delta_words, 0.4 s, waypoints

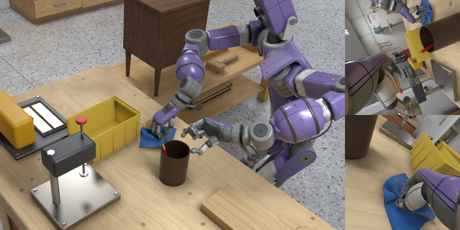R 59 1061 1274, 0 100 0, -89 0 -46, 0, tips 20 39 124, 21 56 124, 4 53 123, -12 55 121. L 117 818 954, -88 31 -36, 38 0 -93, 38, tips 15 -11 114, 15 -83 115, 6 -43 74, -10 -40 66. Camera 1977, 5 60 80, 100 -9 0

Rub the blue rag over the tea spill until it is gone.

R right 16 down 2 away 26 tipaway 0t501508498i499489496m500498499r500500500 L right 0 close 1t500500500i500501500m500500499r500500500
